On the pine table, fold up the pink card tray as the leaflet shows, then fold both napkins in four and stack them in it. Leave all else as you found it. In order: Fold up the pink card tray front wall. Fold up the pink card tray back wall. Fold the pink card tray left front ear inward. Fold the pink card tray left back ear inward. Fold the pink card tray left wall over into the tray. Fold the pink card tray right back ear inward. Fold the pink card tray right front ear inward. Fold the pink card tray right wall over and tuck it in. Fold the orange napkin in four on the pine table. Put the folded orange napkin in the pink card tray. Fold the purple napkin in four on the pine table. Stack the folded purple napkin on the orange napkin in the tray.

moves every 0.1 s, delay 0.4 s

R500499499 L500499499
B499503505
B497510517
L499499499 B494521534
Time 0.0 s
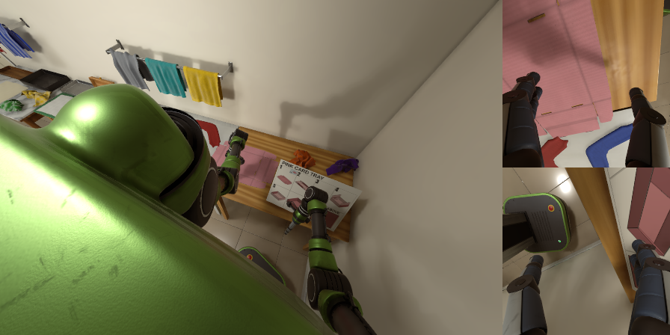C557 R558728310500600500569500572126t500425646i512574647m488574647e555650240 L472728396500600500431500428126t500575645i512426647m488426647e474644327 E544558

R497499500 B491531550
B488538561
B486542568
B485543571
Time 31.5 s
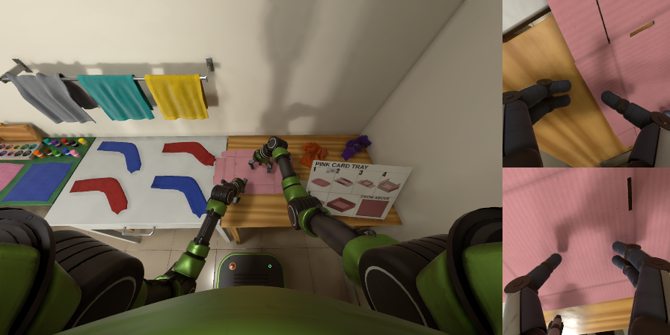C557 R513709383500600500599500484078t500452645i512547647m488548647e545642296 L485712343510598517551480584039t500529629i512473630m488472630e441657236 E500557

R495499499500497500500t500496500 L503499476501503500500
R495499499501497500500t500494500i500506500m500506500 L502500477500503500500
R495500500501497500500t500496500i500503500m500503500 L502499480
R495500500500497500500t500494500i500506500m500506500 L502500482500502499500
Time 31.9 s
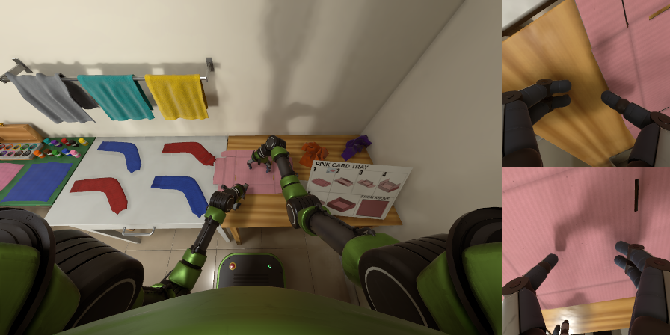C557 R511709383500600500599500487085t500448645i512551647m488550647e545642297 L486712336511598517554480582039t500529629i512473630m488472630e439656232 E500557

R495500500500497500500t500496500i500504500m500504500 L502500486
R495499499t500494500i500506500m500506500 L502500490
R495499499500497500500 L501500495500501500500
R495499499500497500500t500494500i500506500m500506500
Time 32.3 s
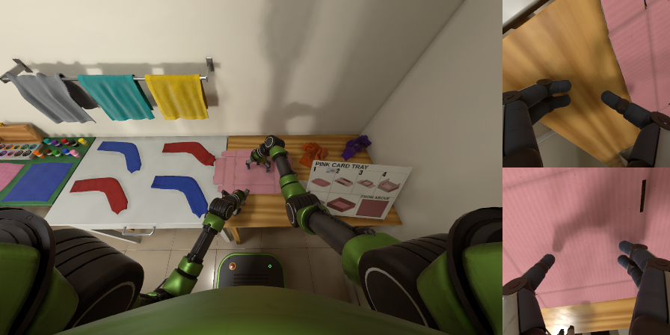C557 R509709383500600500600500491096t500442645i512556647m488556647e544641298 L487712328512598517556480580039t500529629i512473630m488472630e435654225 E500557

R495499499500497500500t500496500
R495500499500497500500t500495500i500506499m500506499
R495499499500497500500t500496500m500504500
R495499499500497500500t500495500i500505500m500506500
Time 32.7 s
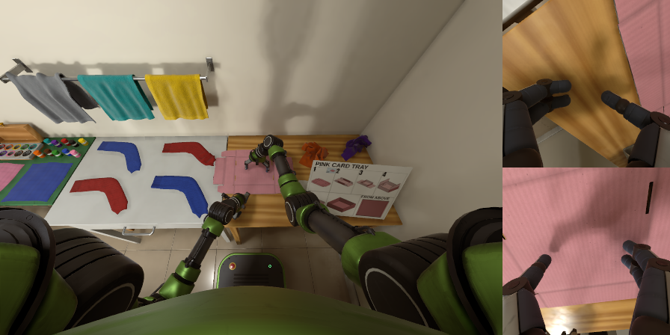C557 R508709383500600500600500493107t500437645i512561647m488561647e543640298 L488712325512598517557479580039t500529629i512473630m488472630e434654224 E500557

R495499499500497500500m500504500
R495499499t500495500i500505500m500505500
R495500500500498501500
R496502500500498501500
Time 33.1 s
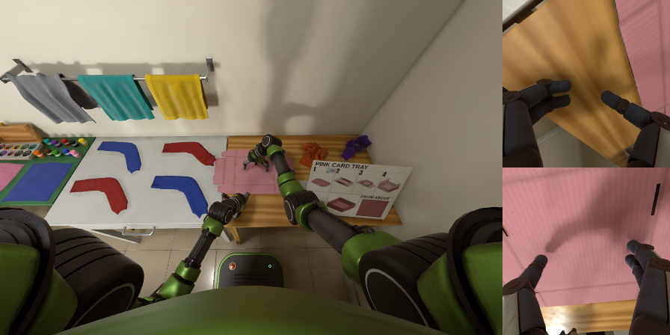C557 R506709383500600500600500497120t500430645i512568646m488568646e542639300 L487712325512598517557479579039t500529629i512473630m488472630e434654224 E500557

R498505499i500501500
R499506499
R500507499
R500507499
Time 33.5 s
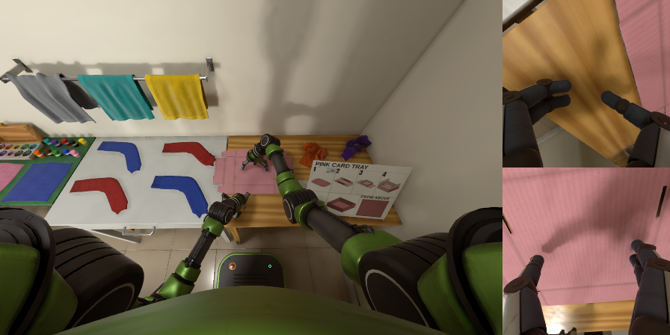C557 R504709383500600500600500499126t500425645i512573646m488574646e542639300 L487712325512598517557479579039t500529629i512473630m488472630e434654224 E500557

R501508499
R501508499
R501507499
R500505499
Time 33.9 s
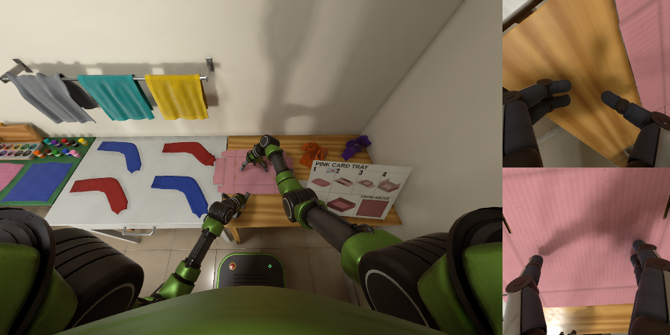C557 R504711384500600500600500501126t500425645i512574646m488574646e541638301 L487712325512598517557479579039t500529629i512473630m488472630e434654224 E500557

hold
hold
R501503499500500500500
Ri500499501m500498501
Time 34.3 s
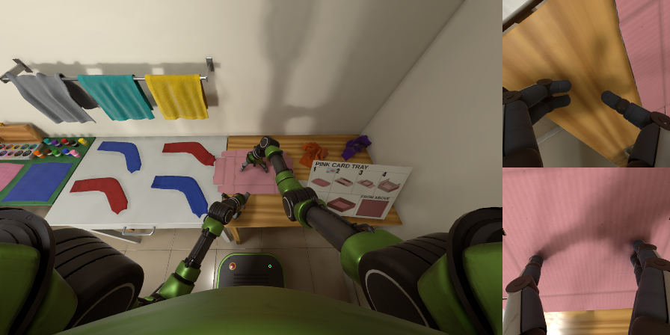C557 R504714384500600500600500501126t500425645i512574646m488575646e541638302 L487712325512598517557479579039t500529629i512473630m488472630e434654224 E500557

hold
R501503497t500501501i500498501
R500503495
R500503491
R499503487
R499504482
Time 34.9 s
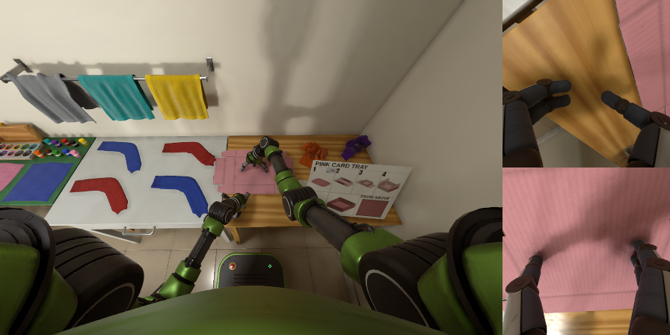C557 R504714384500600500600500501126t500424645i512575647m488575646e541637303 L487712325512598517557479579039t500529629i512473630m488472630e434654224 E500557

R499503480m500498501
R499503478
R499504477
R498504477t500502500
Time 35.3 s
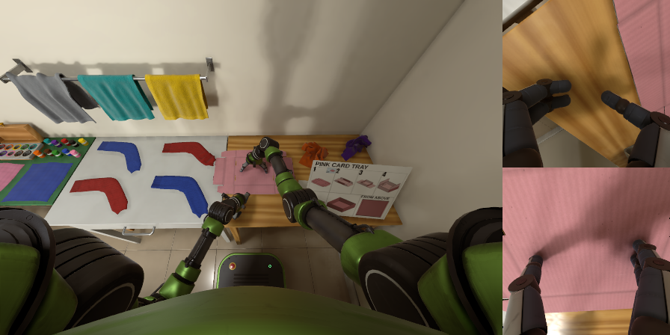C557 R504713382500600500600500501126t500424646i512574647m488575646e542640299 L487712325512598517557479579039t500529629i512473630m488472630e434654224 E500557

R498504476
R499504476
R499503476i500498501m500497501
R499503477
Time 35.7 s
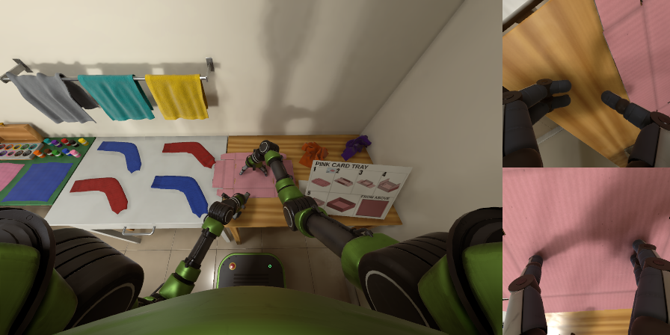C557 R503714377500600501600500501126t500424646i512574647m488574647e542644293 L487712325512598517557479579039t500529629i512473630m488472630e434654224 E500557

R499503479t500502501i500497501
R499503482
R499503484m500497501
R500503487
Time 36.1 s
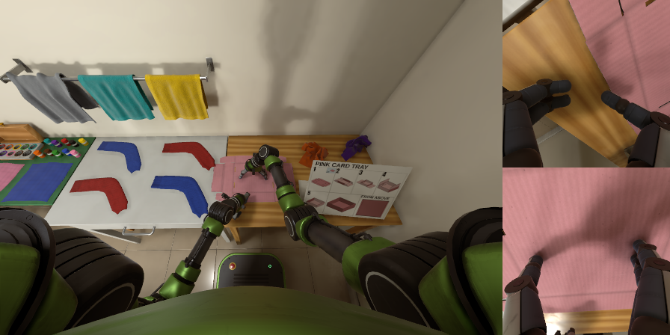C557 R503714370500600501600500501126t500425645i512575646m488575647e543647287 L487712325512598517557479579039t500529629i512473630m488472630e434654224 E500557

hold
Rm500497501
hold
Rt500502502m500497501
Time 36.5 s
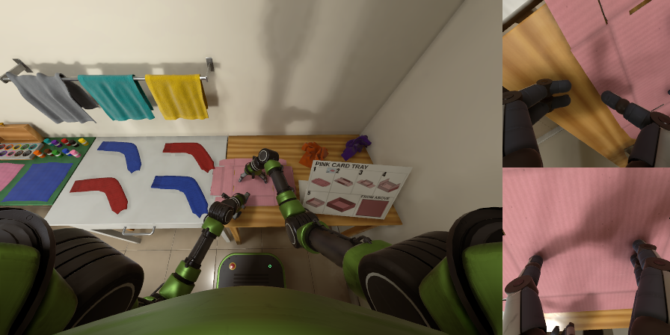C557 R502714365500600501600500501126t500425645i512574646m488574646e544649282 L487712325512598517557479579039t500529629i512473630m488472630e434654224 E500557

hold
hold
R500504497 L502503500
L503507501
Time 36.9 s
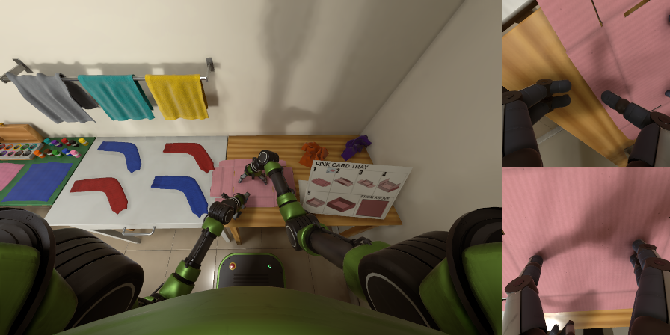C557 R502714364500600501600500501126t500425645i512574647m488574646e544650282 L487712325512598517557479579039t500529629i512473630m488472630e434654224 E500557

R500505497t500503500 L504510503
L504510503
L503509503
R501505497 L501506502
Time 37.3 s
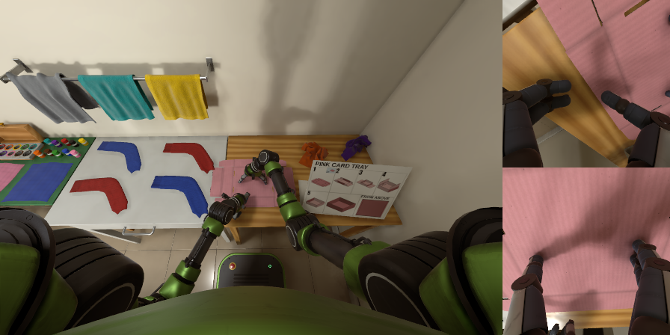C557 R502713365500600501600500501126t500425646i512574647m488574646e544650282 L488713326512598517557479579039t500529629i512473630m488472630e434654225 E500557

L500505501
Rt500502501 L500504501
L500503502
L500501503
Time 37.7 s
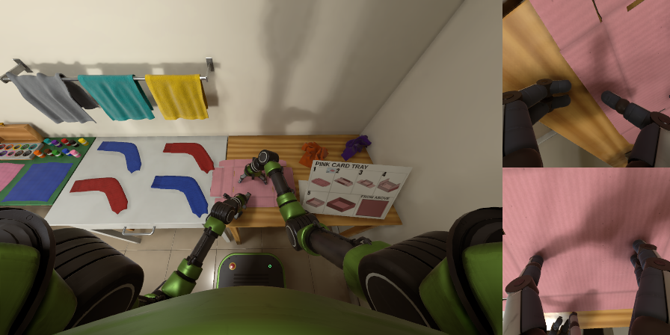C557 R502714365500600500600500501126t500425645i512574646m488574646e544650282 L489716327512598517557479579039t500529629i512473630m488472630e435655226 E500557

L500500504
L500500504
Ri500497502m500496502 L500500505
L500500505
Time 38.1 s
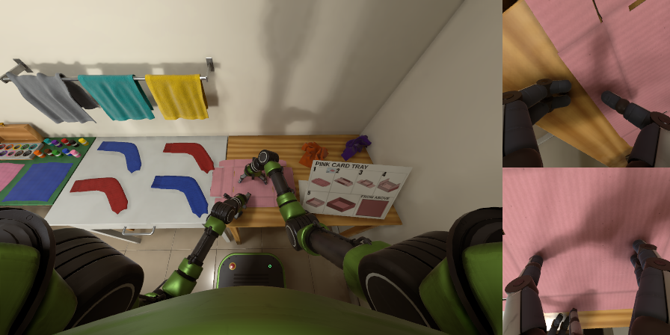C557 R502714365500600501600500501126t500425645i512574646m488574646e544650282 L489717327512598517557479579039t500529629i512473630m488472630e435655227 E500557

L501500504
Ri500496501 L501500504
L500500504m500500501
L500500505
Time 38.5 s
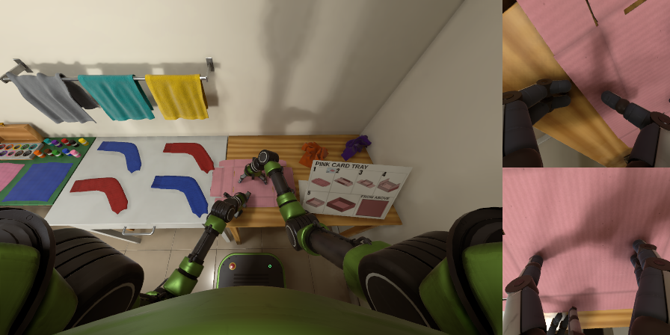C557 R502714365500600501600500501126t500425645i512574647m488574646e544650282 L489717329512598517557479579039t500529629i512473630m488472630e436655228 E500557

L500500505
L500500505
Rm500496501
Rt500502502 Li500504501
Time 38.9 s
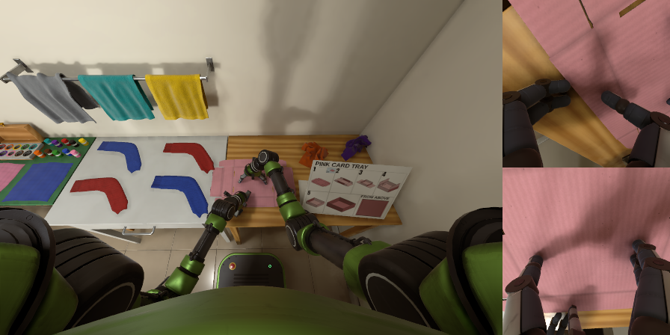C557 R502714365500600501600500501126t500425645i512574647m488574647e544650282 L489717330512598516557480580040t500529629i512471630m488472631e436655229 E500557

Li500505501
hold
Rt500503501 Li500506500
Li500507500
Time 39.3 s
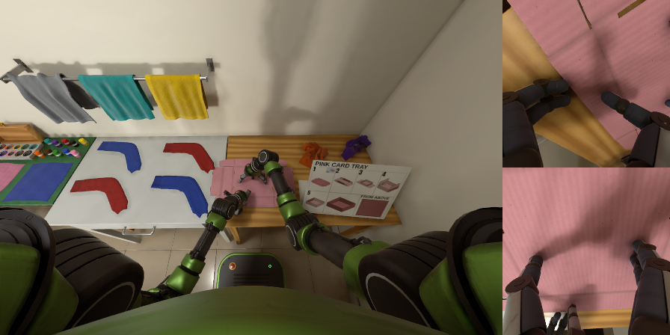C557 R502714365500600501600500501126t500425645i512574647m488574647e544649283 L489717331512598516557480580041t500529629i512469630m488472631e437655230 E500557

Ri500498501 L501500503
L501498503i500508499
Rm500497502 L501496503
L501494503
L501492503i500509498
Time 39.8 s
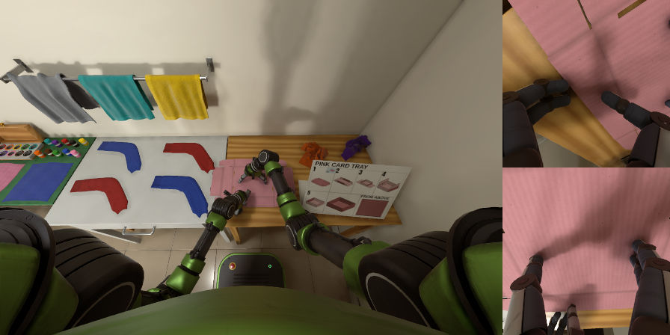C557 R502714365500600501600500500126t500425646i512574647m488574646e544650283 L489717331512598516557480580041t500529629i512470631m488472631e437655230 E500557

Rt500502500 L501491502i500510498
L501490503
L501490503i500511497
Rm500496501 L501489504i500511496
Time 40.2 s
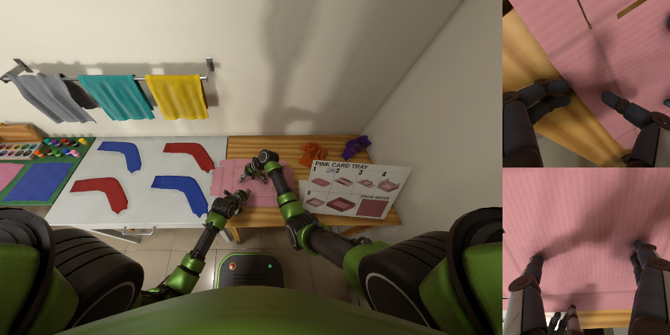C557 R502714365500600501600500500126t500425646i512574646m488574647e544650282 L489716331512598516557480580041t500529629i512469632m488472631e437655230 E500557

Ri500496502 L501488505
L501488505i500511495
L502488506i500512494
L502488506
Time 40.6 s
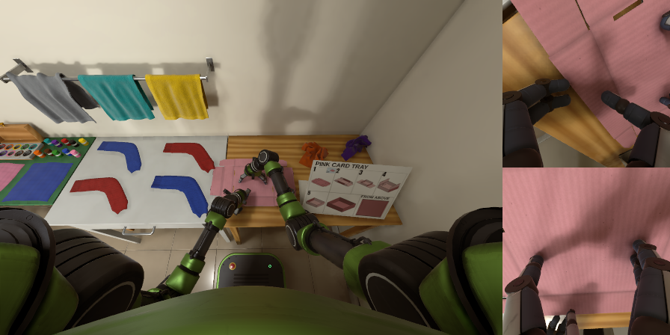C557 R502714365500600501600500500126t500425645i512574646m488574647e544649282 L489713331512598516557480580041t500529629i512470633m488472631e437655230 E500557

R501506495 L502488507i500512493
Ri500496501 L502490506i500512493
Li500512493
Rt500501501
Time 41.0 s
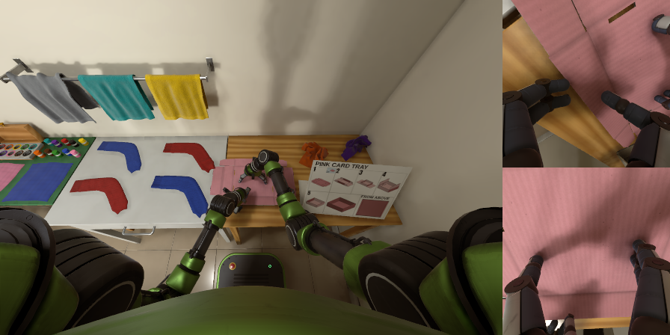C557 R502713365500600501600500501126t500425645i512574647m488574647e544649282 L489711333512598516557480580040t500529629i512470632m488472631e437656230 E500557

hold
hold
Rt500501501
L501496503
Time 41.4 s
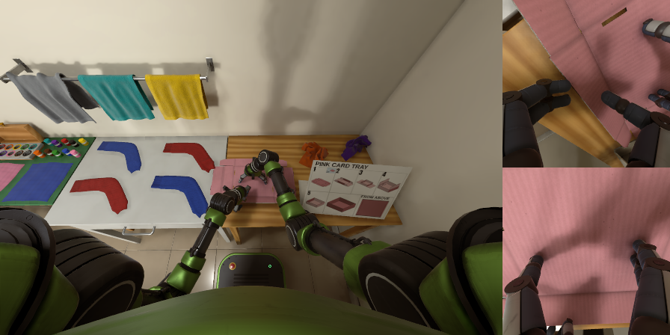C557 R502714365500600501600500501126t500425645i512574646m488574646e544650282 L489709334512598516557480580039t500529629i512473630m488472631e438656231 E500557

L501494504
L501492506i500510496
L501490508i500509496
L501490509
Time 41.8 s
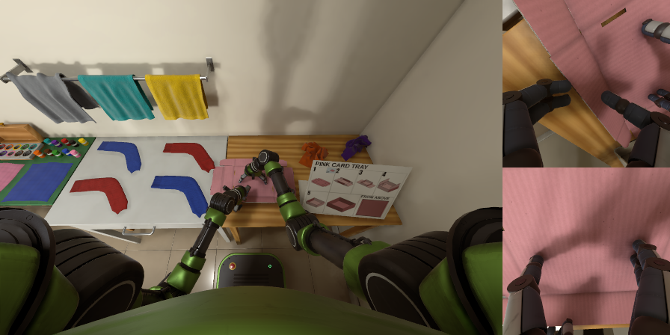C557 R502714365500600501600500501126t500425646i512574646m488574646e544650282 L489709334512598516557480580039t500529629i512473630m488472631e438656231 E500557

L501490510i500509497
L501490510
Rt500501500 L501491511i500508497
Ri500496502 L501492511
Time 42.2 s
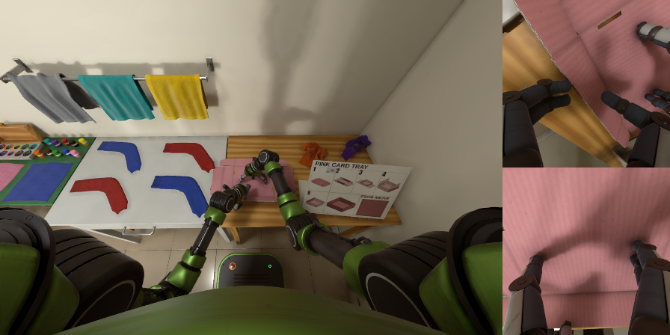C557 R502714365500600501600500500126t500425646i512574646m488574646e544650282 L488707335512598516557480580039t500529629i512473630m488472631e439656232 E500557

L501493511i500507497
L501494506i500507498
L501497496
L501500488
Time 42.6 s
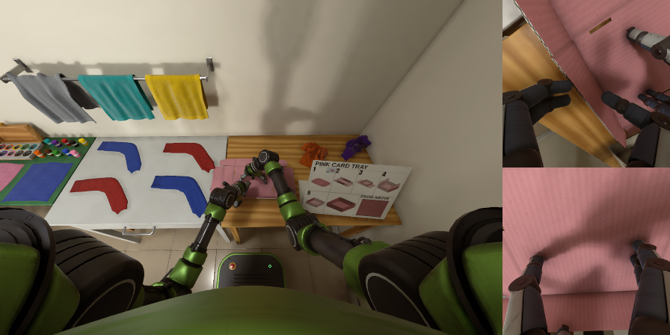C557 R502714365500600501600500500126t500425646i512574646m488574646e544650282 L488705338512598516557480580039t500529629i512474630m488472631e440656235 E500557

L501503485i500506498
L501504486i500504498
L501506487
L501510487i500496501
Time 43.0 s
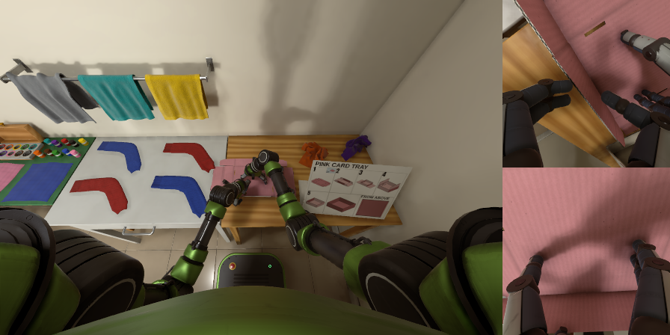C557 R502714365500600501600500501126t500425646i512574647m488574646e544650282 L488704338512598516557480580038t500529629i512475630m488472631e440656234 E500557

Ri500496501 L501514489i500494502
Rt500501500 L500515492i500494502
Rt500501500
Rt500500501 L500505498
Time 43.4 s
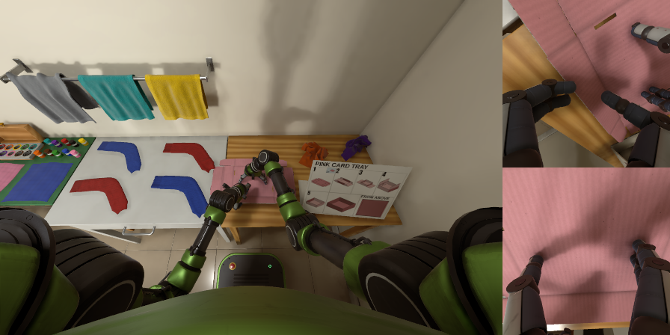C557 R502714365500600501600500501126t500425645i512574647m488574646e544650282 L489706334512598517557479579036t500529629i512479628m488472631e438656231 E500557

Rt500500501
Rm500496502
Li500499500
Rt500501500 L499500499i500499501
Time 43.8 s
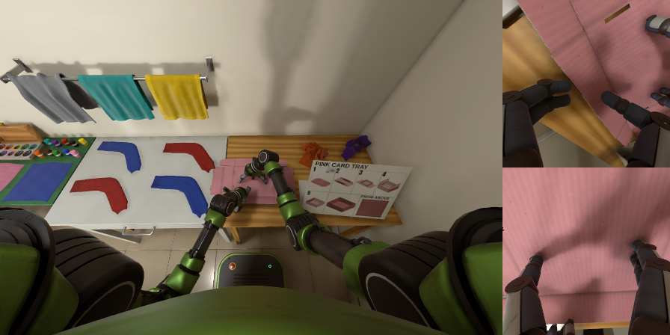C557 R502714365500600501600500501126t500425645i512574646m488574646e544650282 L489710332512598517557479579039t500529629i512473630m488472631e437656230 E500557

L498503496
L497506493
L496510493
L495512497
L496510502
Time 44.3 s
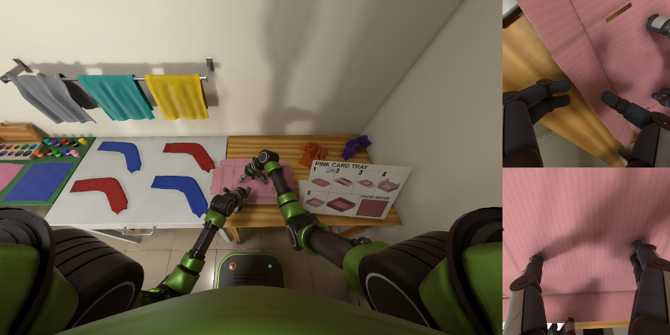C557 R502714365500600501600500500126t500425646i512574646m488574647e544650282 L489710332512598517557479579040t500529629i512472631m488472631e437655230 E500557

Rt500501500 L497506507
Ri500497502 L499502510
Rm500496501 L500500510
L500495509
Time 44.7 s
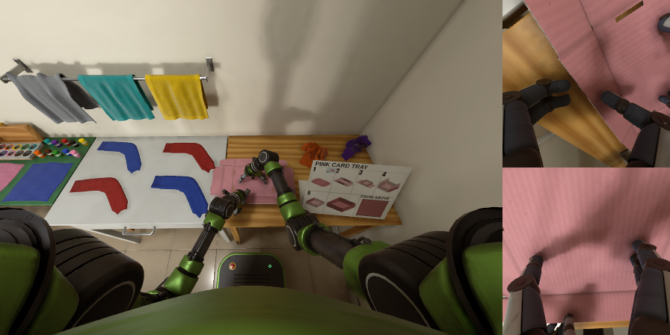C557 R502714365500600501600500501126t500425646i512574646m488574647e544650282 L487714331512598517557479579040t500529629i512472631m488472631e437655228 E500557

L500492507
L500489506503500498500
L500488506505500497500i500501499
Ri500497501m500497501 L500487506507500495500
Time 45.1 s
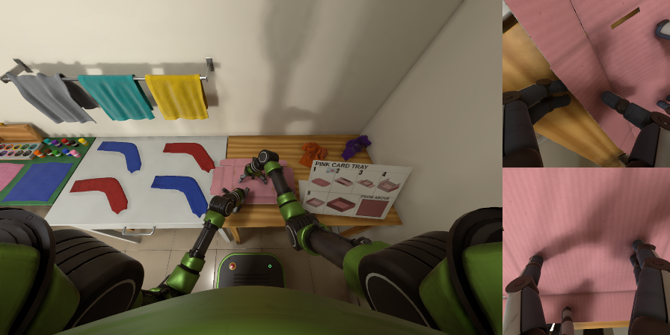C557 R502714365500600501600500501126t500425645i512574647m488574647e544650282 L487714333512598517557479579040t500529629i512472631m488472631e438656230 E500557

L500487507508500495500
L499488507508500494500
L499488508508500494500i500503498
L499489509508500494500
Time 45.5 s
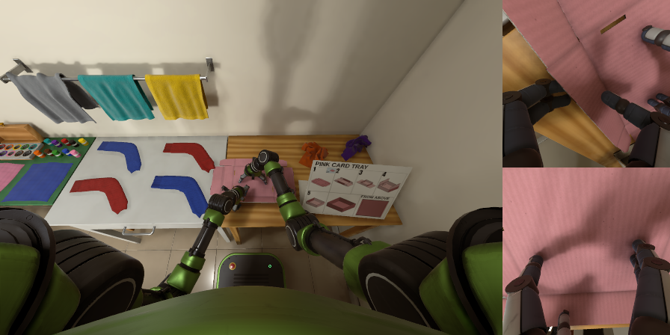C557 R502714365500600501600500501126t500425645i512574647m488574646e544650282 L487711336515597521557475578040t500529629i512471631m488472631e438656230 E500557

Ri500497501m500497502 L499490510508500495500i500504498
L499491510508500495500i500505498
L499492511509500495500i500506498
Rt500501501i500497500 L500493511509500494500
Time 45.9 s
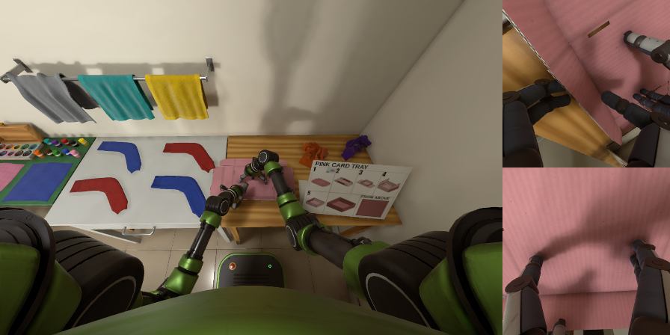C557 R502714365500600501600500500126t500425645i512574647m488574646e544650282 L487707339521593529554464576041t500529629i512470631m488472631e438655228 E500557

Rm500497501 L500494512509500494500i500507497
L500495512508500494500i500508497
L500496512508500495500i500509497
Ri500498501m500497501 L500497512508501495500i500510497
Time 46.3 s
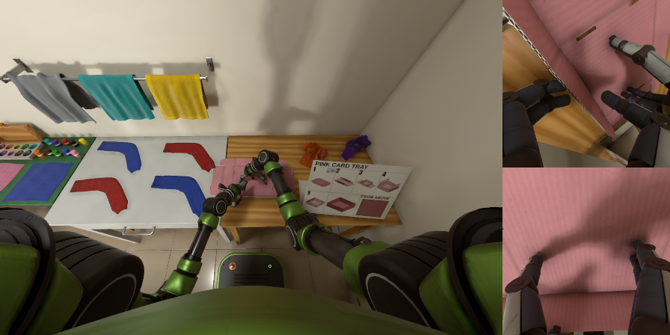C557 R502714365501600501600499500126t500424645i512574647m488574647e544650282 L487705342527589537552454572041t500529629i512469631m488472631e438655226 E500557

Rt500502501 L500498513509500495500i500511497
L500500513509501494500i500511497
L500501513508500494500i500511497
L500502512506500496500
